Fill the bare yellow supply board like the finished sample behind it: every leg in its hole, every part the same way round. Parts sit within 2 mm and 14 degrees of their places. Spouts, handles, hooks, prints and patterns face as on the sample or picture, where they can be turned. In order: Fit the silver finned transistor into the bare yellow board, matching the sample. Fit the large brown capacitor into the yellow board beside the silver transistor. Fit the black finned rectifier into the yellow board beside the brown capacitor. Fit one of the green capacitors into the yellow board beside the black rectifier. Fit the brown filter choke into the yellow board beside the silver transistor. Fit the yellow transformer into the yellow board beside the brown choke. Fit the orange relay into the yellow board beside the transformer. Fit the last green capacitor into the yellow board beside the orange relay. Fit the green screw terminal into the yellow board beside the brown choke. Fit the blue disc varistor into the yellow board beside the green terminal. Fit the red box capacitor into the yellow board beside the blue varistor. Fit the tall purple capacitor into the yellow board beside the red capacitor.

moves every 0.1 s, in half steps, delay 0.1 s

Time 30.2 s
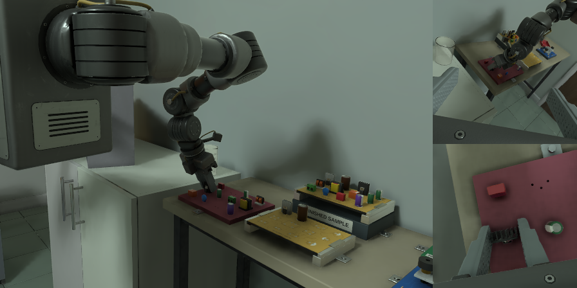C512 R494595516534589529564500423033e510498467 L392519537594528482486483402110e283534520

hold
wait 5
R500500500500500500488
hold
hold
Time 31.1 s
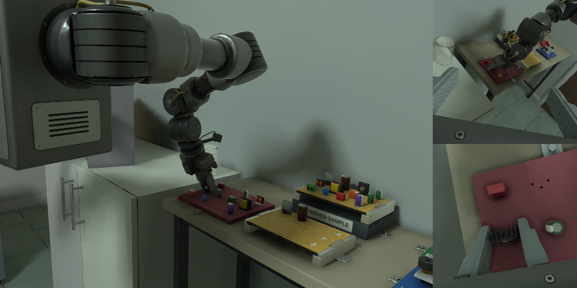C512 R494595516534589529564500423033e510498467 L392519537594528482486483402110e283534520

hold
hold
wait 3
R501482498
R501462498
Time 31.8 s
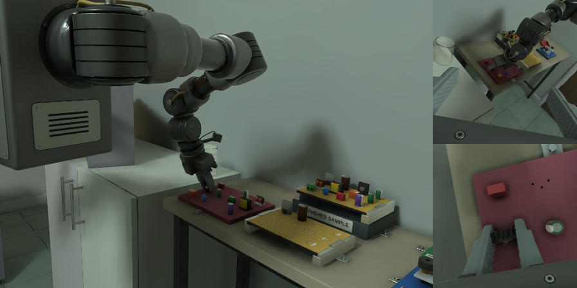C512 R494595516534589529564500423026e510498467 L392519537594528482486483402110e283534520

R500434500
R504416496e507434490
R529418472e523412471
R558430442e549414446
